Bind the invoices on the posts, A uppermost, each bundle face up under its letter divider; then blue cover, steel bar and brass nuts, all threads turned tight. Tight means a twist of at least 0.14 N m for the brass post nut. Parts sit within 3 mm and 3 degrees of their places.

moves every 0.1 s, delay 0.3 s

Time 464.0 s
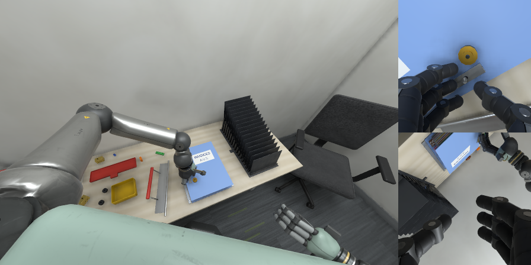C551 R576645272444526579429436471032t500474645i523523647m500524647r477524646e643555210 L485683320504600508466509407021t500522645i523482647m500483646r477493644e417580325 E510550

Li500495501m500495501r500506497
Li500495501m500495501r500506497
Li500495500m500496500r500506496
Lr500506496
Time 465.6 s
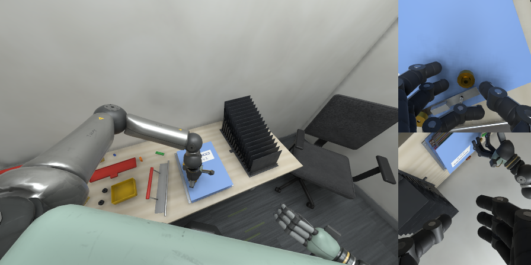C551 R576645272444526579429436471032t500474645i523523647m500524647r477524646e643555210 L493683317501600505477505403037t500528645i523462647m500472647r477518627e427583326 E510550

L499499499r500501498
hold
L498502499r500501498
L498506499r500500498
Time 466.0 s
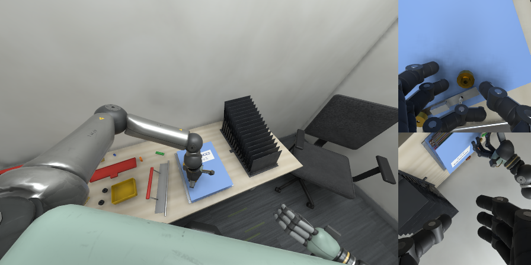C551 R576645272444526579429436471032t500474645i523523647m500524647r477524646e643555210 L493684317501600504477505403037t500528645i523460647m500472647r477520625e427583326 E510550

L498508499r500500498
L499509499r500500498
L499507499r500501498
L499504499r500501498
Lr500501498
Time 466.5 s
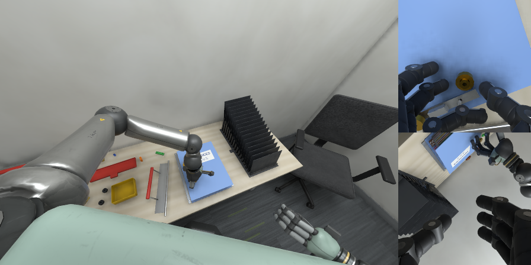C551 R576645272444526579429436471032t500474645i523523647m500524647r477524646e643555210 L493686317501600504477505403037t500528645i523459647m500472647r477520622e427584326 E510550

Lt500502501r500501498
Lr500500498
Lt500503502r500500498
Lt500503502r500500498
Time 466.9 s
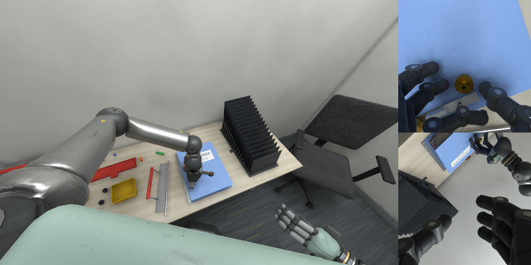C551 R576645272444526579429436471032t500474645i523523647m500524647r477524646e643555210 L493687318501600504477504403037t500527644i523459647m500472647r477521620e427585326 E510550

Lt500504502r500500498
L499502499r500501498
L499501499r500501498
Lt500503501r500500498
L499501498t500502500r500500498
Lt500501499r500500498
Lt500501498r500500498
Lt500500498r500500498
L499500499t500502499m500504500r500500498
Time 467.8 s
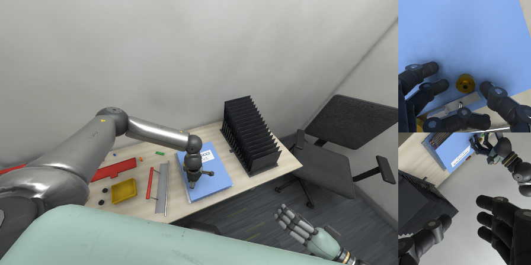C551 R576645272444526579429436471032t500474645i523523647m500524647r477524646e643555210 L493687318501600504477504403038t500528646i523459647m500472647r477522614e427585326 E510550

Lt500496502m500503501r500500498
Lt500497502m500503501r500500498
Lt500497502m500503501r500500498
Lt500497502m500504500r500500498
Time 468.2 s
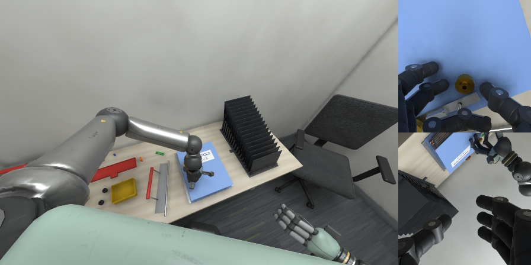C551 R576645272444526579429436471032t500474645i523523647m500524647r477524646e643555210 L493687317501600504477504403038t500528644i523459647m500473647r477523612e427585326 E510550

Lt500497502m500504500r500500498
Lt500496502m500505500r500500498
Lt500495501m500505500r500500498
Lt500495500m500505499r500500498
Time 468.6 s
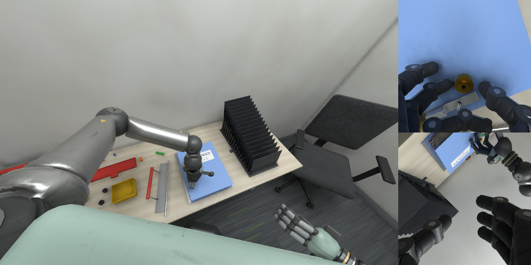C551 R576645272444526579429436471032t500474645i523523647m500524647r477524646e643555210 L493687317501600504477504403032t500527646i523459647m500477648r477523609e427585326 E510550

Lm500505499r500500498
Lm500505499r500500498
Lr500500498
Lm500505499r500500498
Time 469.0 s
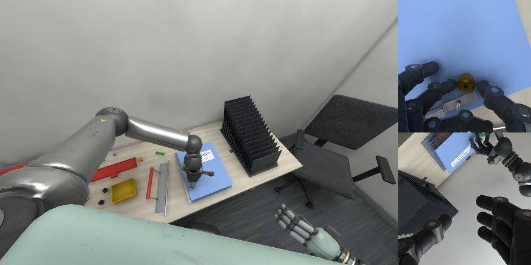C551 R576645272444526579429436471032t500474645i523523647m500524647r477524646e643555210 L493687317501600504477504403025t500525648i523459647m500482648r477523607e427585326 E510550

Lm500505499r500500498
Lm500506499r500500498
L499501501m500506498r500500498
L499499501m500506498r500500498
L499496500r500500498
L499494499t500495500r500500498e501494502
L498494499r500500498
L499495500t500496500m500502499r500500498
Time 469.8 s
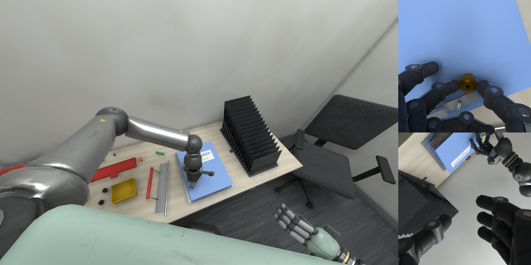C551 R576645272444526579429436471032t500474645i523523647m500524647r477524646e643555210 L493686317501600504477504403020t500525648i523459647m500487647r477522602e427585326 E510550

Lt500496500m500501499
L499499499t500496500m500500499r500499498
Lt500496500m500499499
hold
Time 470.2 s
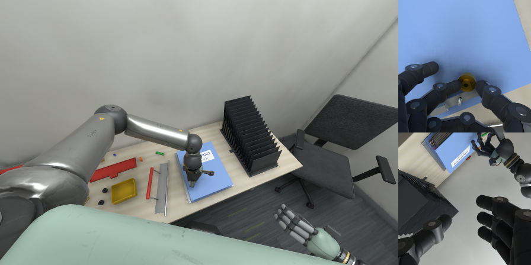C551 R576645272444526579429436471032t500474645i523523647m500524647r477524646e643555210 L493684317501600504477505403017t500523648i523459647m500488647r477522600e427583327 E510550

hold
Lm500501501
Lt500503499i500506500m500496500r500498505
hold
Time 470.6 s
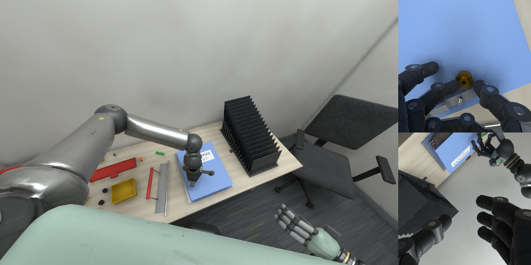C551 R576645272444526579429436471032t500474645i523523647m500524647r477524646e643555210 L493684317501600504477505403015t500519648i523459647m500486646r477522598e427583326 E510550

Lt500503499i500506500r500498505
Lt500503499i500505500m500496500r500498505
Lt500503499i500505500m500495501r500497505
Lt500503499i500505500m500495501r500497505
Lt500503499i500505500m500495501r500497505
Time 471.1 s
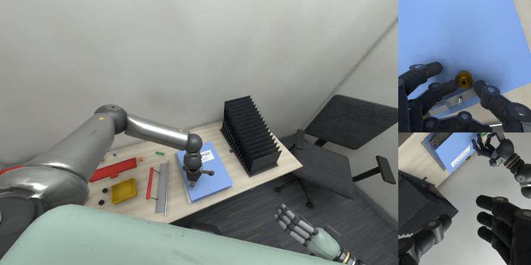C551 R576645272444526579429436471032t500474645i523523647m500524647r477524646e643555210 L493684317501600504477505403020t500521647i523465647m500483646r477520603e427583327 E510550

Lt500504499i500505500m500496500r500497505
Lt500504499m500496500r500497505
Lt500503499r500497505
Lr500497504
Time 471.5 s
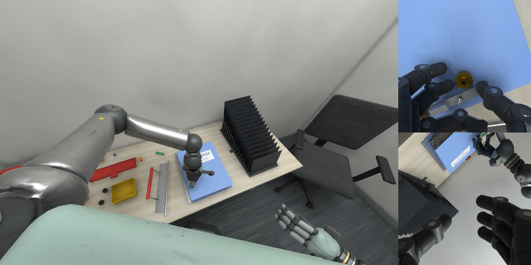C551 R576645272444526579429436471032t500474645i523523647m500524647r477524646e643555210 L493684317501600504477505403028t500524646i523470647m500478647r477517608e427583327 E510550

Lr500496505
Lr500496504
Li500501500r500470529
L499500500500501500500t500499500r500468527
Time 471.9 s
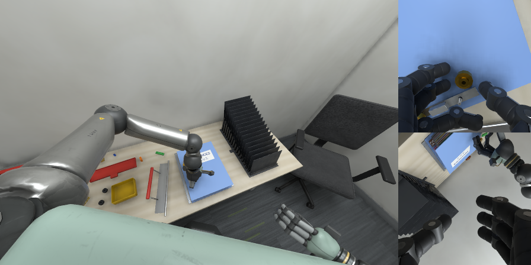C551 R576645272444526579429436471032t500474645i523523647m500524647r477524646e643555210 L493684317501600504477505403035t500527645i523473647m500474647r477513614e427583327 E510550

L499500500500502500500
L499499500500503500500r500483508
L499499500500504500500r500491504
L499500499500504500500
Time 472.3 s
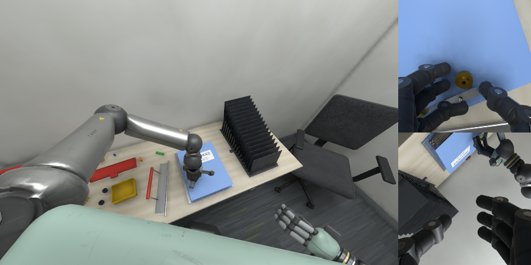C551 R576645272444526579429436471032t500474645i523523647m500524647r477524646e643555210 L493684317501600504476505403036t500528645i523474647m500474647r477492639e427583327 E510550

L499500499500503500500
L499499500500502500500
L499499500500502500500
hold
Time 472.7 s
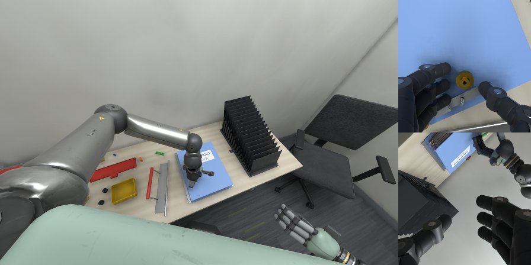C551 R576645272444526579429436471032t500474645i523523647m500524647r477524646e643555210 L493684317501600504471504404035t500527645i523474647m500474647r477475647e427583327 E510550

hold
hold
L499502499
L499504499
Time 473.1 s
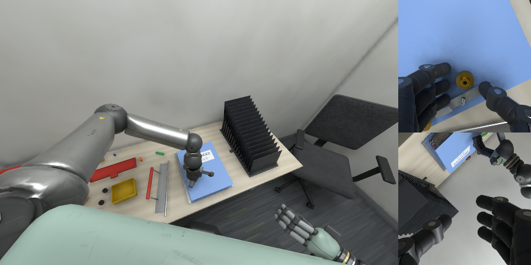C551 R576645272444526579429436471032t500474645i523523647m500524647r477524646e643555210 L493684318501600504469504405035t500527645i523474647m500474647r477475647e427582327 E510550

L499506499
L499506499
L499505499
hold
L499502500
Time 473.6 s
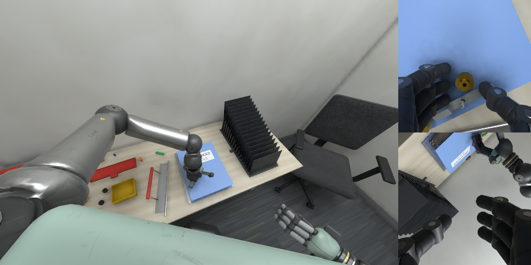C551 R576645272444526579429436471032t500474645i523523647m500524647r477524646e643555210 L493686318501600504468504405035t500527645i523474647m500474647r477475647e427583326 E510550

Lt500501500
hold
hold
L499501500t500497500i500504500m500504500r500504500
L499500499t500493500i500507500m500507500r500507500
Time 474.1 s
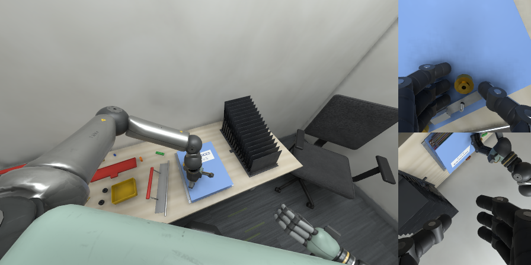C551 R576645272444526579429436471032t500474645i523523647m500524647r477524646e643555210 L493687318501600504469504405035t500527645i523474647m500474647r477475647e428584326 E510550

Lt500490500i500510500m500510500r500505500
L499500500t500493500i500506500m500506500r500505500
Li500505500m500506500r500505500
Lt500499500i500501500m500502499r500501500
Lt500495498i500502499m500504498r500501499
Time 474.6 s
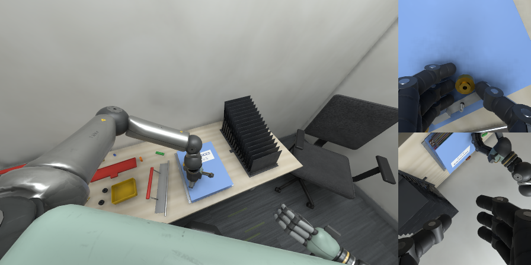C551 R576645272444526579429436471032t500474645i523523647m500524647r477524646e643555210 L493687318501600504469504405023t500522645i523482647m500481647r477480647e428584326 E510550

Lt500493498i500502499m500505498r500502499
Lt500493497i500502499r500502499
Lt500493498i500502499m500507498r500503499
hold
Lr500501500
hold
